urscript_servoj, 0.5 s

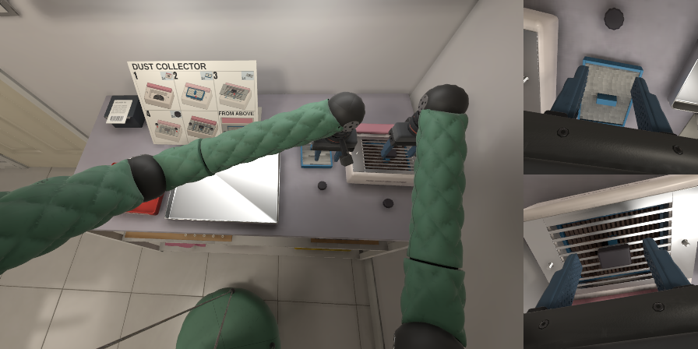R joints 34 14 -22 77 24 -104 -9, 877 -231 137, 0 0 -100, -45 89 0, 68. L joints 38 11 -51 85 35 -102 74, 768 -49 133, 0 0 -100, -42 91 0, 48. Torso joints 930. Base. Camera 383 -76 775, 34 25 -91, 49 -87 -6
servoj([0.5907, 0.2527, -0.3756, 1.3490, 0.4235, -1.8201, -0.1649]) # right
rq_move(97) # right
servoj([0.6633, 0.1867, -0.8839, 1.4919, 0.6173, -1.7767, 1.2932]) # left
rq_move(143) # left
set_torso([0.930])
set_base([0.000, 0.000, 0.0000])

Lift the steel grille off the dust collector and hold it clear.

servoj([0.6289, 0.2243, -0.3789, 1.2878, 0.4029, -1.8010, -0.1339]) # right
servoj([0.6636, 0.1857, -0.8848, 1.4921, 0.6162, -1.7780, 1.2941]) # left
